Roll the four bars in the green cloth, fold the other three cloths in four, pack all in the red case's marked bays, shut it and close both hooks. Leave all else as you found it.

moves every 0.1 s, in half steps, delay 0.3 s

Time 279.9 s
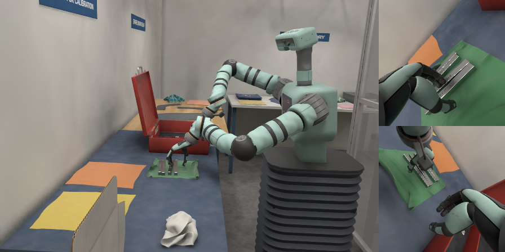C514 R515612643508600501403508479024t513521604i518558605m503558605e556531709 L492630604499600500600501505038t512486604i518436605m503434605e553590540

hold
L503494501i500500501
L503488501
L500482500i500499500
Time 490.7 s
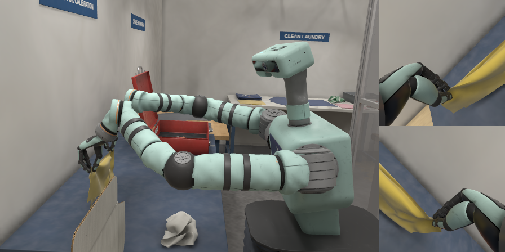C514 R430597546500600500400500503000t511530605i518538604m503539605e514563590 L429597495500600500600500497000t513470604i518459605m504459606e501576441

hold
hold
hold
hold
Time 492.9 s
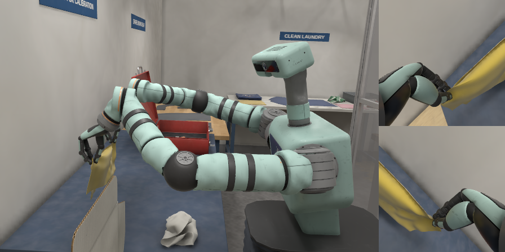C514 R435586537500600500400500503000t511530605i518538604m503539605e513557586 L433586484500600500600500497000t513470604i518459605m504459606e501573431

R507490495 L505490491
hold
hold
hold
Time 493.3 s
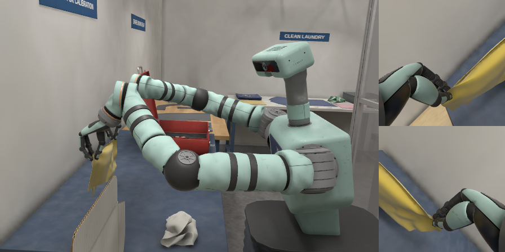C514 R436583534500600500400500503000t511530605i518538604m503539605e513555585 L435583481500600500600500497000t513470604i518459605m504460606e502571429

hold
hold
hold
hold
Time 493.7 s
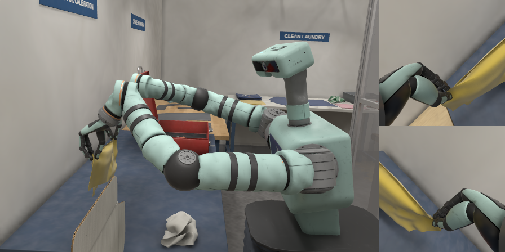C514 R436582534500600500400500503000t511530605i518538604m503539605e513554585 L435582481500600500600500497000t513470604i518459605m504460606e502571428

R496508501 L497508499
R490520502 L491520499
R486532501 L487530499
R484536502 L485536500
R486538501 L485540500
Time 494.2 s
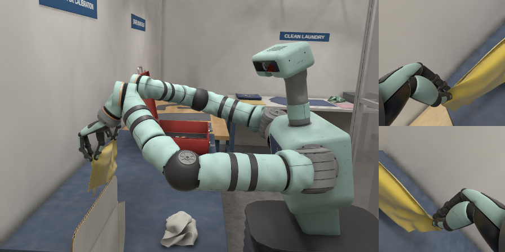C514 R436584534500600500400500503000t511530605i518538604m503539605e513555584 L434584481500600500600500497000t513470604i518459605m504460606e502571428

R486540503 L487540499
R490538502 L491536499
R494534502 L494532500
R501526502 L500528500
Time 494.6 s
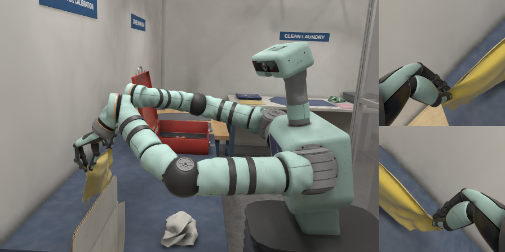C514 R432592534500600500400500503000t511530605i518538604m503539605e511559583 L430592481500600500600500497000t513470604i518459605m504460606e501575429

R507522501 L508522499
R516520502 L514518499
R520518501 L519516499
R522518502 L523516497
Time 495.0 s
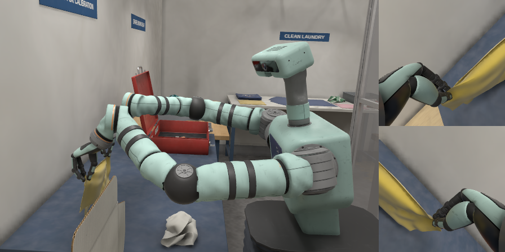C514 R430599534500600500400500503000t511530605i518538604m503539605e510563583 L429599481500600500600500497000t513470604i518459605m504460606e502579430

R524518501 L525518497e504512483
R526516500 L527518498
R530518501 L532518498
R539520500e510502520 L538518498
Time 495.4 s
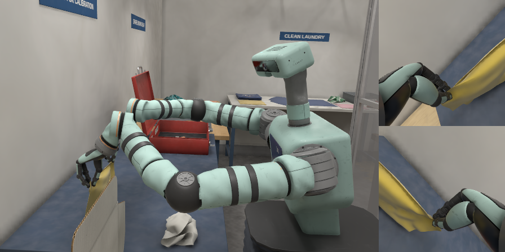C514 R434604534500600500400500503000t511530605i518538604m503539605e511565586 L433604481500600500600500497000t513470604i518459605m504460606e503583427

R544520502 L542520498
R546518501 L545522499
R543524500 L544524497
R543530500 L544528497
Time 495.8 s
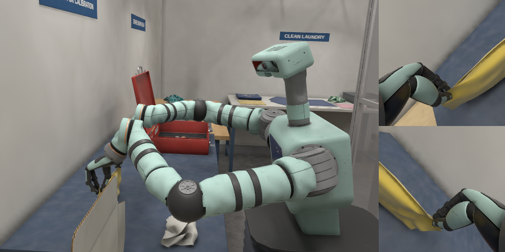C514 R441609534500600500400500503000t511530605i518538604m503539605e513566590 L439608480499600500600501497000t513470604i518459605m504460606e504586422

R543534500 L544532497
R545536499 L544536497
R544538502 L545538499
R543536500 L542536498
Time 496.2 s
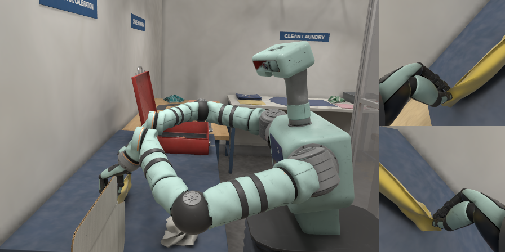C514 R450615534500600500400500503000t511530605i518538604m503539605e516568595 L449615480499600500600501497000t513470604i518459605m504460606e507590416

R541534501 L540534497
R537528500 L536528498
R535524501 L534522499
R535520501 L534520499
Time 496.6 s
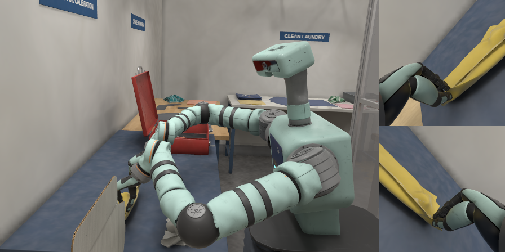C514 R459623533500600500400500503000t511530605i518538604m503539605e518571599 L458623480499600500600501497000t513470604i518459605m504460606e510595412

R534518499 L534518499
R532516500 L532516498
R528514500 L529512497
R524510501 L525510499
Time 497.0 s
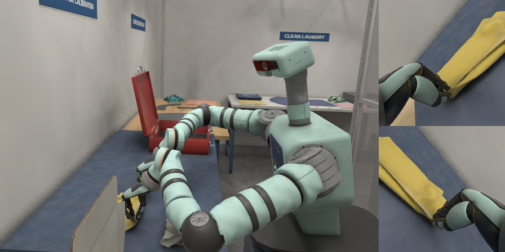C514 R466628533500600500400500503000t511530605i518538604m503539605e519574601 L464628480500600500600500497000t513470604i518459605m504460606e512599410

R520508501 L519508499
R513504501 L513504499
hold
hold
